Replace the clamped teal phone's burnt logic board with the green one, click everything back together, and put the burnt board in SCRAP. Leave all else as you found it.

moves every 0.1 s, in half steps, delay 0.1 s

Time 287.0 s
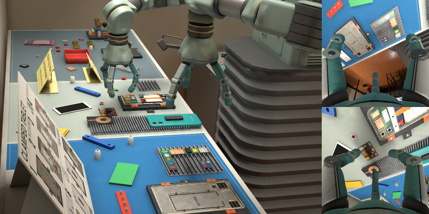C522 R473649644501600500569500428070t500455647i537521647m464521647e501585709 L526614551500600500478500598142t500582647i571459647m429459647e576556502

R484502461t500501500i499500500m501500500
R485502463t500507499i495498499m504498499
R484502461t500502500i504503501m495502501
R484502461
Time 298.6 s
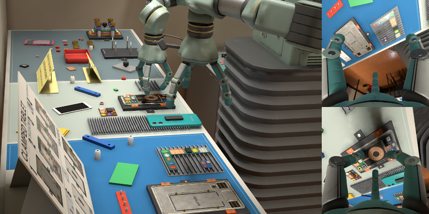C522 R500652666500600500568500427061t500462647i533519646m467519647e512589736 L526614552500600500478500598142t500582647i571459647m429459647e576556502

R502466499
hold
hold
hold
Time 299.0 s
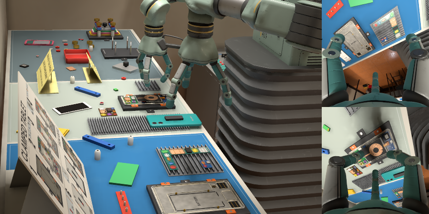C522 R500647666500600500568500427061t500462647i533519646m467519647e512585736 L526614552500600500478500598142t500582647i571459647m429459647e576556502

hold
Rt500494502i505503502m495503502
Rt500479504i517510504m483510503
R503498501t500468502i530517502m470517501
Rt500465498i531518498m468518498
Rt500476496i522513496m478513496
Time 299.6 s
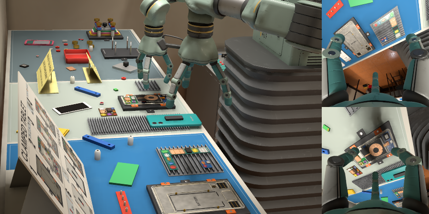C522 R500647666500600500568500427098t500442651i549528651m451528650e512585736 L526614552500600500478500598142t500582647i571459647m429459647e576556502

Rt500486497
hold
Rt500498499
Rt500506500i497498500m504498500
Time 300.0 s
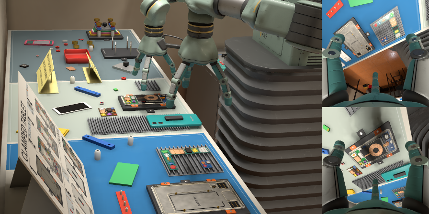C522 R500647666500600500568500427142t500417647i570541647m430540647e512585736 L526614552500600500478500598142t500582647i571459647m429459647e576556502

R502498499500498500500t500513500i490494500m511494500
R504498498500496500500t500513500i490494500
R504498494500492500500t500510500i491495500m510494500
R507500491500492500500t500506500i491495500m510494500
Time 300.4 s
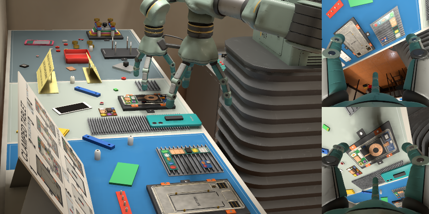C522 R500647666500600500569500428126t500429647i562536647m439535647e512585735 L526614552500600500478500598142t500582647i571459647m429459647e576556502

R511500485500490500500t500505500i491495500m510494500
R513500480500492500500t500505500i491495500m510494500
R514500477500490500500t500506500i491495500m510494500
R515502474500492500500t500507500i491495500m510494500
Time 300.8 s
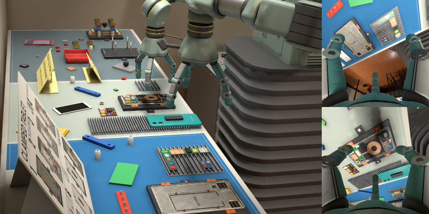C522 R502647663500600500573500432105t500436647i552530647m450529647e511586733 L526614552500600500478500598142t500582647i571459647m429459647e576556502

R515502474500490500500t500508499i491495499m510494498
R515502474500492500500t500509500i490495498m510494494
R515502474499490503500t500509500i490494494m510494490
R515502474498492501500t500509500i490494490m511494488
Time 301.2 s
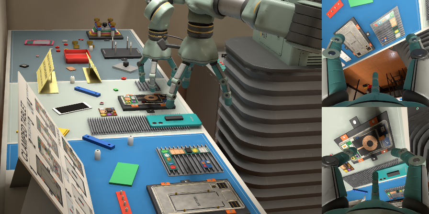C522 R504648659501600500577500436081t500446647i541524646m463521645e508586729 L526614552500600500478500598142t500582647i571459647m429459647e576556502

R515502474500490500500t500510496i489493488m504498494
R515504474500492500500t500512491i496498494m503498495
R515504474500490500500t500512489i496498496m502499498
R516504476500492500500t500511491i500500499m500500499
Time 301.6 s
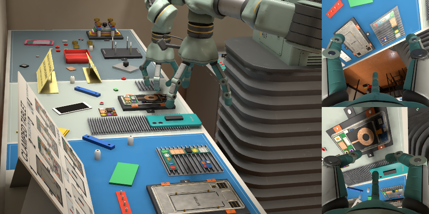C522 R507649654500600500580500440055t500459643i528516635m472516634e506587724 L526614552500600500478500598142t500582647i571459647m429459647e576556502

R516504476500490500500t500506499i496497496m504498498
R516504476500492500500t500496504i498499499m501499500
R515504474500490500500t500499500
R515504474500492500500t500502495
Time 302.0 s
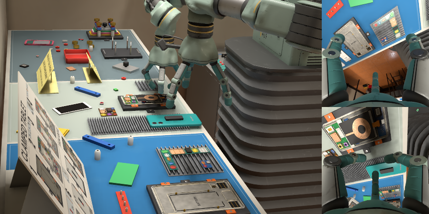C522 R509650649500600500584500445045t500468638i526515632m475515632e504588719 L526614552500600500478500598142t500582647i571459647m429459647e576556502

R515504474500490500500t500503496i497499499m503499499
R515504474498492501500t500504497i494496497m507497497
R514504475498490501500t500500499i500499500m501500500
R514504477498490501500t500501499i503501501m497501501
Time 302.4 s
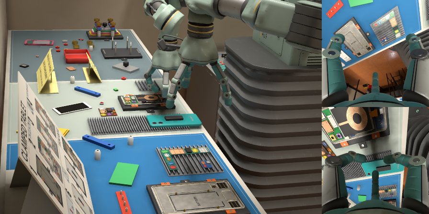C522 R512651644500600500587500450041t500469634i523514632m477514632e503589713 L526614551500600500478500598142t500582647i571459647m429459647e576556502

R516502476500490500500
R516502476500492500500
R515502474500492500500
R515504474500492500500
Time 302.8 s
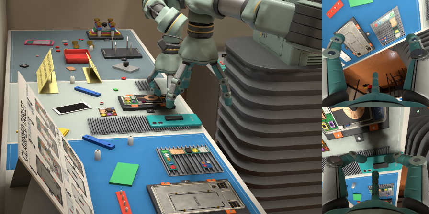C522 R514652639500600500590500456044t500470633i526514632m474515632e501590707 L526614551500600500478500598142t500582647i571459647m429459647e576556502

R515504474500490500500
R514502477500490500500
R514500477500492500500
R514500477500492500500
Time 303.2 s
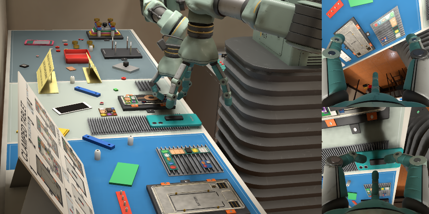C522 R516653634500600500592500461044t500470633i526515632m474515632e501591703 L526614551500600500478500598142t500582647i571459647m429459647e576556502

R513500480500492500500
R511500485498490501500
R507500491498490501500
R504500494500492500500
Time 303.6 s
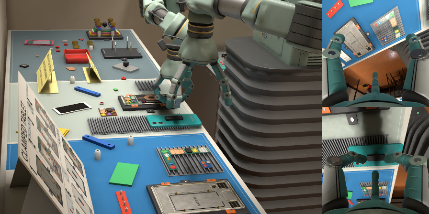C522 R518654630500600500594500465044t500470633i526515632m474515632e500591698 L526614551500600500478500598142t500582647i571459647m429459647e576556502

R504504498500494500500
R503506501500496500500
hold
hold
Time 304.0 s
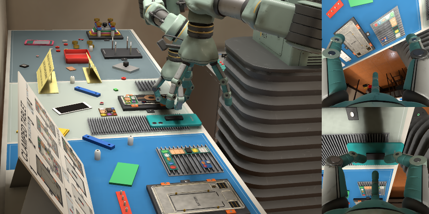C522 R519655629500600500595500470044t500470633i526515632m474515632e500592697 L526614551500600500478500598142t500582647i571459647m429459647e576556502

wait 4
R502498504
hold
hold
hold
R502516504
R502532504
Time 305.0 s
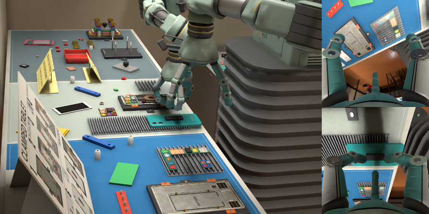C522 R519655629500600500595500470044t500470633i526515632m474515632e500592697 L526614551500600500478500598142t500582647i571459647m429459647e576556502

R503546503
R503544503
R503536503
R503524503
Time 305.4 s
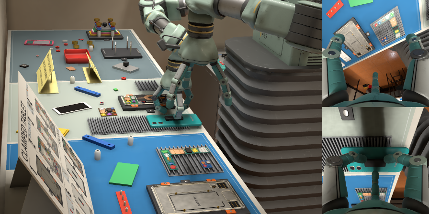C522 R519663630500600500595500470044t500470633i526515632m474515632e501597697 L526614551500600500478500598142t500582647i571459647m429459647e576556502

R501512502
hold
hold
Rt500505500i496498500m504498500
Rt500506500
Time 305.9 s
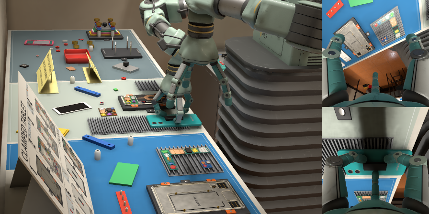C522 R519665630500600500595500470044t500470633i526515632m474515632e502599697 L526614551500600500478500598142t500582647i571459647m429459647e576556502

Ri496498500m504498500
Rt500504500i496498500m504498500
Ri496498500m504498500
Rt500502500i496498500m504498500
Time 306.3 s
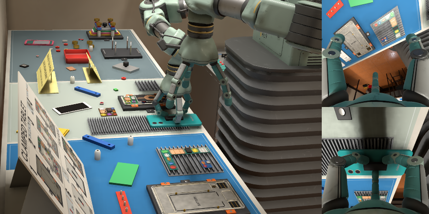C522 R519665630500600500595500470034t500476632i522512632m478513632e502599697 L526614551500600500478500598142t500582647i571459647m429459647e576556502

Rt500499500i499500500m501499500
Rt500501499i497499498m503498498
Rt500503497i495497496m506496496
Rt500502498i496498497m505497497
Rt500503499i496498499m505497498
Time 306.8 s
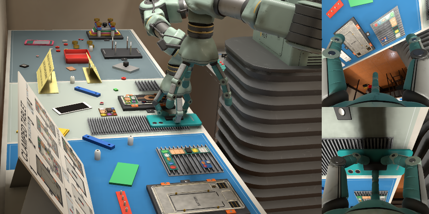C522 R519666630500600500595500470030t500477632i519511632m480512632e502599697 L526614551500600500478500598142t500582647i571459647m429459647e576556502

hold
hold
R503490501
R501482502
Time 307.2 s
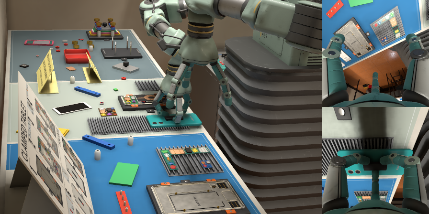C522 R519666630500600500595500470028t500478632i519509632m480512632e502599697 L526614551500600500478500598142t500582647i571459647m429459647e576556502

R501468502i496500498
R501462502m505496497
R501470502
R503484503
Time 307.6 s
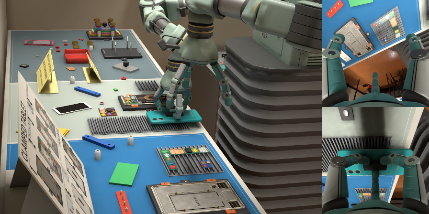C522 R519661630500600500595500470028t500478632i518509632m480511632e501596697 L526614551500600500478500598142t500582647i571459647m429459647e576556502

hold
hold
hold
R500492504
R499486507
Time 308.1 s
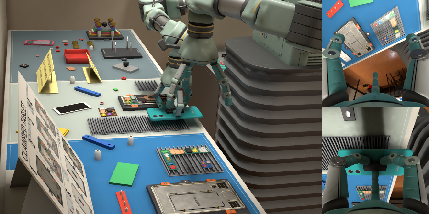C522 R519660630500600500595500470028t500478632i518509632m480511632e501595697 L526614551500600500478500598142t500582647i571459647m429459647e576556502

R490482519
R483484533
R469490556
R459496575
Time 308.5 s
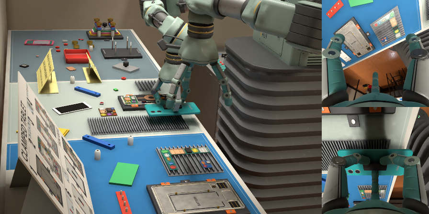C522 R517657633500600500595500470028t500478632i518509632m480511632e501593700 L526614551500600500478500598142t500582647i571459647m429459647e576556502

R447498593
R442498601
R441496604
R444498601
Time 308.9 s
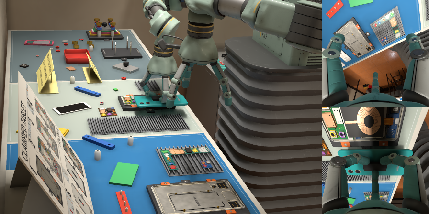C522 R507657650500600500595500470028t500478632i518509632m480511632e504590717 L526614552500600500478500598142t500582647i571459647m429459647e576556502

R453498586
R461500570i497501499m506496497
R475504545501498502500
R485510528
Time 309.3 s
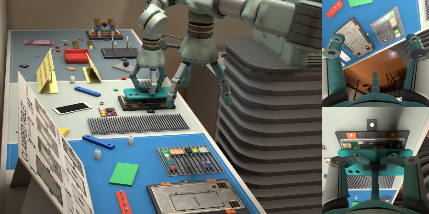C522 R499657665500600500595500470028t500478632i518510632m480511632e510588733 L526614552500600500478500598142t500582647i571459647m429459647e576556502

R494518513
R500522504
R503518501
hold
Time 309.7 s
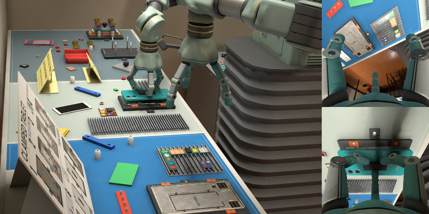C522 R497661667500600500596500471028t500478632i518510632m480511632e512589735 L526614552500600500478500598142t500582647i571459647m429459647e576556502

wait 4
R502496499
hold
hold
R502502499
R502506499
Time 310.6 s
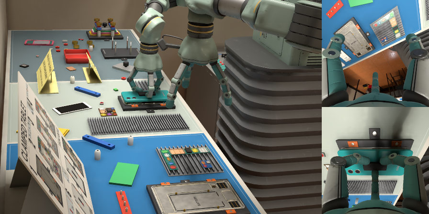C522 R497661667500600500596500471028t500478632i518510632m480511632e512589735 L526614552500600500478500598142t500582647i571459647m429459647e576556502

R502510499
R503508501499500498500t500502499i498501500m505497497
Rt500501500i499500500m502499499
Rt500499500i500501500m499500500
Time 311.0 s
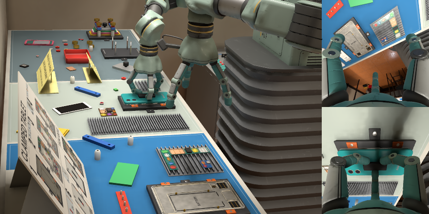C522 R497663667500600500596500471029t500478632i519509632m480511632e512591735 L526614552500600500478500598142t500582647i571459647m429459647e576556502

R502498499t500498500i502501500m498501500
Rt500496500i503502500m497502500
Rt500495500i504503500m496502500
Rt500494500i505504500m496503500
hold
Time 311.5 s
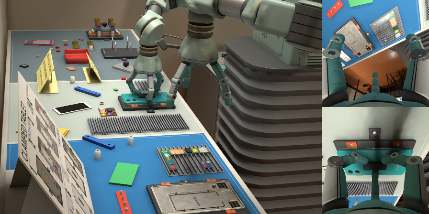C522 R497663667500600500596499471037t500473632i522511632m476513632e512591735 L526614552500600500478500598142t500582647i571459647m429459647e576556502

Rt500497501
Rt500497501i500501500m501500500
Rt500500501i496499499m504498499
Rt500503500i494497498m507496498
Rt500504499i493496497m507496497
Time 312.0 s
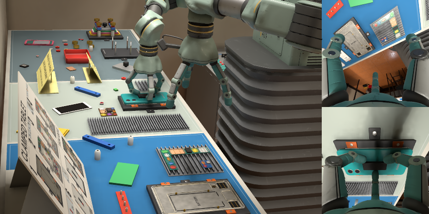C522 R497663667500600500596500471042t500469632i524514632m476514632e512591735 L526614552500600500478500598142t500582647i571459647m429459647e576556502

R503502501t500505498i496498498m504498498
R503508503t500501499i497498500m501499500
R503510503i498499501m501500501
R504514505t500499501
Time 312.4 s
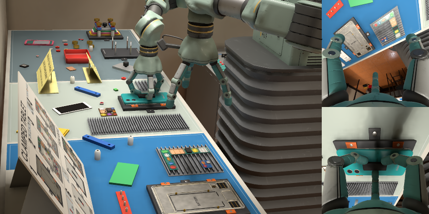C522 R497664667500600500596500471032t500474631i520511630m480511630e512591735 L526614552500600500478500598142t500582647i571459647m429459647e576556502

R504518505i499500501m500500501
R505522507t500499502
R505526507t500498502i500501502m499501502
R507530508
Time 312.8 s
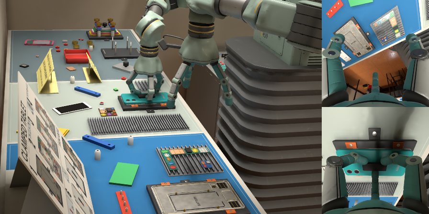C522 R497664667499600499596500471032t500473630i520510630m480511630e512591735 L527614551500600500478500598142t500582647i571459647m429459647e576556502

hold
R506530509501500497500
hold
hold
hold
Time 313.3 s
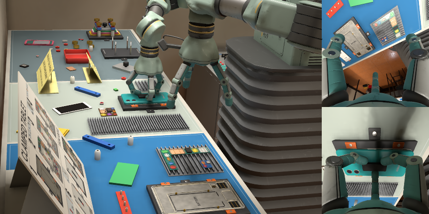C522 R497664667499600499596501472032t500473630i520510629m480511629e512592735 L527614551500600500478500598142t500582647i571459647m429459647e576556502

R505518507
R504508505
R502498504
R501490502i501502503m499502503e495490493
Rt500497502i503503502m497502502e495490493
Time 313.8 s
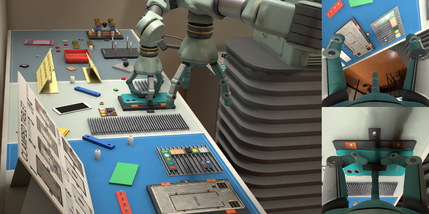C522 R497664667500600500596500471033t500473631i520511631m479512631e512591735 L526614551500600500478500598142t500582647i571459647m429459647e576556502

R502492499t500496502i506504502m495503502
Rt500496502i508505502m493504502
Rt500497501
hold
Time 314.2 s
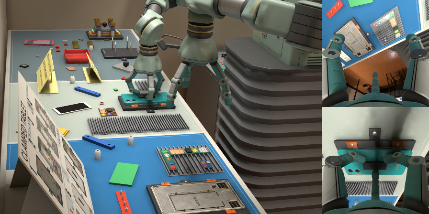C522 R497663667500600500596500471046t500468634i526515633m474515634e512590734 L526614552500600500478500598142t500582647i571459647m429459647e576556502

Rt500499500
Rm499500500
hold
R503490501
R501480502500498500500t500504499i497498499m503498499
R497470497501490502500t500511499i491495499m510495499
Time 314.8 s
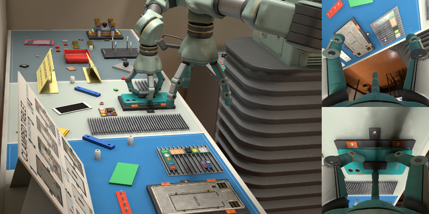C522 R497663667500600500596500471050t500467634i528516634m471516634e512589734 L526614552500600500478500598142t500582647i571459647m429459647e576556502

R488468492501482502500t500502499i497498499m503499499
R474476478501476502500i497498499m503498499
R454486467501474502500t500504499i496498499m504498499
R435496451500472500500i496498498m504497498
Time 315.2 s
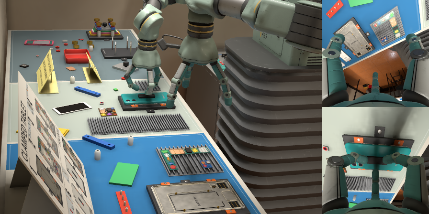C522 R495658665499600500598501480039t500472633i523514633m477514633e510586733 L526614552500600500478500598142t500582647i571459647m429459647e576556502

R420498442498472501500t500504500i498499500m503498500
R414498436499472503500i499499500m501499500
R415496435499474503500t500501499i496498499m504498499
R428496445499474503500t500499500i499500500m501500500
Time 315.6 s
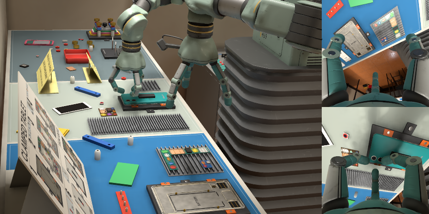C522 R481658656499600500600501497030t500477632i520512632m480511632e505585721 L526614552500600500478500598142t500582647i571459647m429459647e576556502

R441496457499474503500t500502499i497498499m504498499
R461498473500474504500t500500501i500500501m500500501
R479498485500474504500t500501501i501500501m499501501
R491502495501480502500
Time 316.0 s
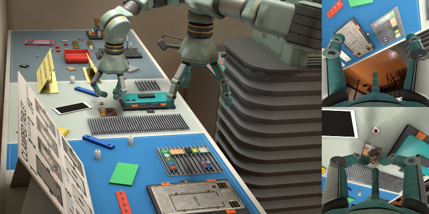C522 R469657647499600499599502514026t500478632i518510631m483510632e501584709 L526614551500600500478500598142t500582647i571459647m429459647e576556502

R498506501500488500500
R501506502m499500500
hold
hold
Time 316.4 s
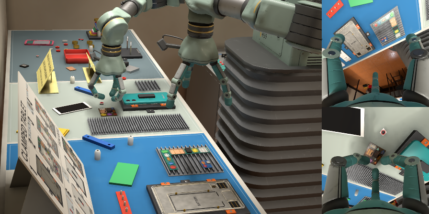C522 R468659646498600500597502523028t500478633i519511632m482511633e501584708 L526614551500600500478500598142t500582647i571459647m429459647e576556502

hold
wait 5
R503516503501498502500
R502534506
R504548505
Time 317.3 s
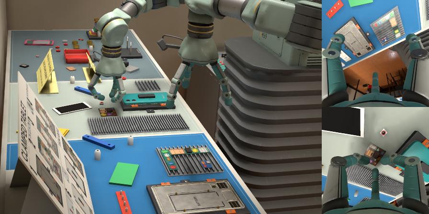C522 R468660646498600500597502524028t500478633i519511632m481511633e501584708 L526614551500600500478500598142t500582647i571459647m429459647e576556502

R502546504498498501500
R503536503
R503526503
hold
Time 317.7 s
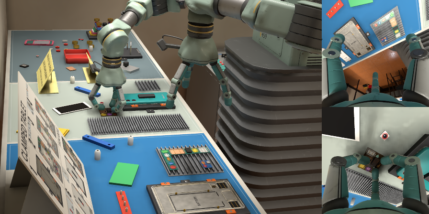C522 R468668647497600499597503525028t500478633i519511632m481511633e501590708 L526614551500600500478500598142t500582647i571459647m429459647e576556502

hold
R501504502
Rt500505500i493497501m507497501
Ri491495501m508496501
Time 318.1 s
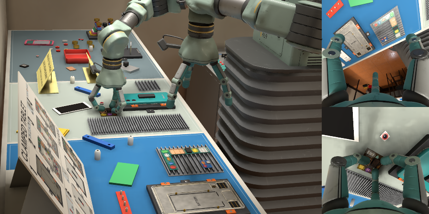C522 R468669647497600499597503525028t500478633i519511632m481511632e502591708 L526614551500600500478500598142t500582647i571459647m429459647e576556502

Rt500505500i495497501m500500501
Rt500504500i501501500
Rt500504500m499502499
Rt500504500
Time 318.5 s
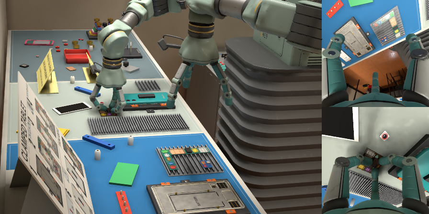C522 R468669647497600499597503525021t500484633i516509632m482510633e502591707 L526614552500600500478500598142t500582647i571459647m429459647e576556502

Rt500500499i497498499m503499499
Rt500500498i494496498m505497498
hold
hold
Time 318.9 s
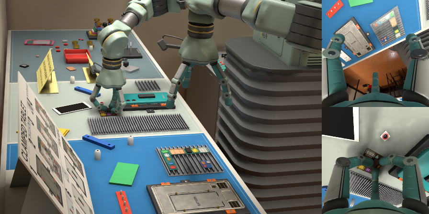C522 R468669647497600499597503525019t500486631i516508632m483509632e502591707 L526614551500600500478500598142t500582647i571459647m429459647e576556502

Rt500502499
Ri495497498m504498499
R503498501t500503499m505498498
R503490501t500503498i494496497m505497497
R503478501t500504498i493496496m506497497
R501462502
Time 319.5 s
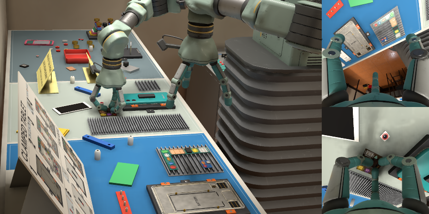C522 R468669647497600499597503525017t500486631i514508632m484508631e501591707 L526614551500600500478500598142t500582647i571459647m429459647e576556502

R503460501t500504497
R503472501i494495495m506497496
hold
hold
